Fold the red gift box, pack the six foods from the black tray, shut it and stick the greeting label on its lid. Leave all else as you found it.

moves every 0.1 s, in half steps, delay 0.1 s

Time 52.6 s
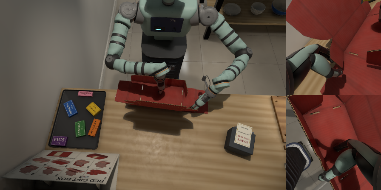C564 R514752392489580559513560421081t513493603i518589604m503590605e447716410 L563751357475597506566513574030t513482604i518439606m503439605e638724424

L474490525474554505500
L467492519475556503500i500501499
L460494514472556502500
L453496508473554499500
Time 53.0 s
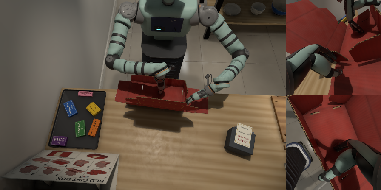C564 R514752392489580559513560421081t513493603i518589604m503590605e447716410 L556750361473596496589526536030t513482604i518441605m503439605e634729424

Rm502520494 L440498498472548491500
L427500489465538476500i500499501
L438502488470524476500
Rm502520495 L469500494485510487500m500499501
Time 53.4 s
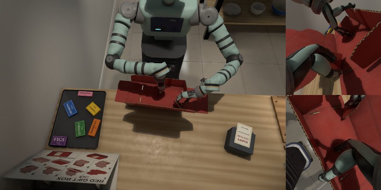C564 R514752392489580559513560421081t513492603i518589604m504590605e447716410 L543750359483597481598518503030t513482604i518439605m503440605e624729415

Rt499502500 L503502503503498501500
L531506515515490513500m500499501
L545510517522484519500
L552512514524482520500
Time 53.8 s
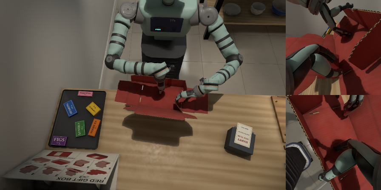C564 R514752392489580559513560421081t513493603i518589604m504590605e447716410 L547751362477596487596524511030t513482604i518439606m503439606e628730419

L553508505515488513500
Rm501520494 L552504494501500502500
L554504484496504500500
L557502476502498510500m500500499
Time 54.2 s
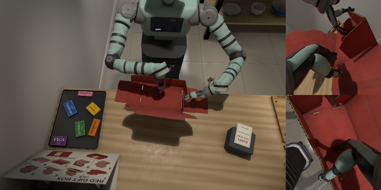C564 R514752392489580559513560421081t513493603i518589604m504590605e447716410 L558753362472596491594529515030t513482604i518439606m503439606e633731424

L548500481508496512500
L522498490
hold
L497500499500500500500
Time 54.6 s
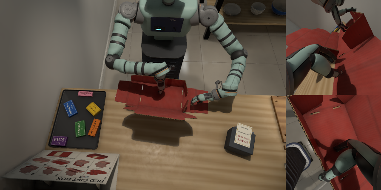C564 R514752392489580559513560421081t513493603i518589604m503590605e447716410 L566753359467594493592534518030t513482604i518439606m503439605e635731427

Rm501520495
hold
hold
hold
hold
hold
hold
Rm501520494
hold
hold
Rm502520494
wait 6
Rm501520493
hold
hold
hold
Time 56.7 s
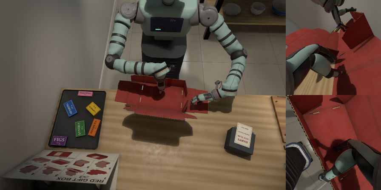C564 R514752392489580559513560421081t513493603i518589604m503590605e447716410 L566753359466594493592534518030t513482604i518439606m503439605e635731427

Rt500501500
hold
hold
Rm502520495
hold
Rt499501500
hold
Rm501520495
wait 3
L508496494507480490500e507492501
R497510503 L517494488513462481500
Rm501520495 L519492485514458478500
